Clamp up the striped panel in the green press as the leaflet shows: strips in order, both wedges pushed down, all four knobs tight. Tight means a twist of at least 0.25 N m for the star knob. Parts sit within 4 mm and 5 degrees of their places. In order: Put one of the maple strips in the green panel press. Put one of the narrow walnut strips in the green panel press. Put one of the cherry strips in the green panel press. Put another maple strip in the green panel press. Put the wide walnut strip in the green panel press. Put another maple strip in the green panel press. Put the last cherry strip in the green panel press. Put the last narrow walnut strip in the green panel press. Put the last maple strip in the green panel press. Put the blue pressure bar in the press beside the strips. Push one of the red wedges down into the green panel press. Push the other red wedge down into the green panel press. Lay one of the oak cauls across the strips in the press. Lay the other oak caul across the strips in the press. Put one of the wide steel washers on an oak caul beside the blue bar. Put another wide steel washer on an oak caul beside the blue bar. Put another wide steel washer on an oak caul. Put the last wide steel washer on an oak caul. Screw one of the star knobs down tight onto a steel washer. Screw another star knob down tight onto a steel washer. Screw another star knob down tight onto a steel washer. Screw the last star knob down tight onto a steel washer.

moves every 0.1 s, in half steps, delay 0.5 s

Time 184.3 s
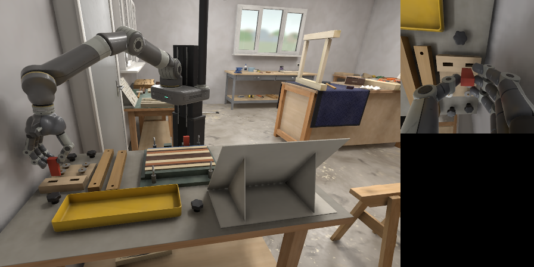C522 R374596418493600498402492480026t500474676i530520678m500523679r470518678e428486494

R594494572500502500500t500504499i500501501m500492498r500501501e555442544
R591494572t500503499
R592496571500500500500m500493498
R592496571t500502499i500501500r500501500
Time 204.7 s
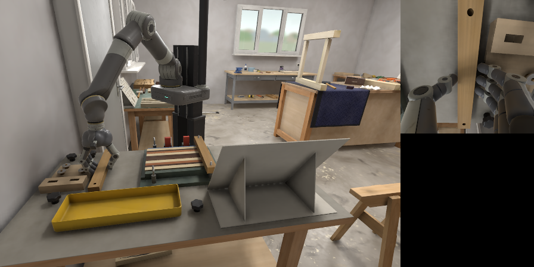C522 R397619441496600500403496478039t500467676i530530678m500530678r470530678e437477497

Rt500523491r500488496
Rt500524491i500486496m500486496r500486496
Rt500523492m500487496
hold
hold
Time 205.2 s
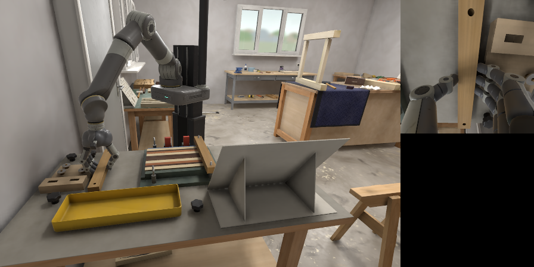C522 R397619441496600500403496478035t500470675i530528678m500528678r470528678e437477497

hold
Ri500487496r500487496
hold
R500496500
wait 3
R500470500t500525491i500486496m500486496r500486496
R501442501
R510424502
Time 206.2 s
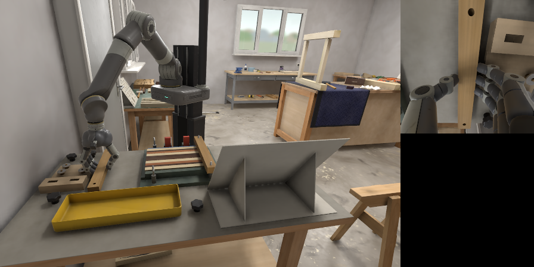C522 R397619441496600500403496478034t500470675i530528678m500528678r470527678e437477497

R524424506
R552442507
R580464512
R600474513
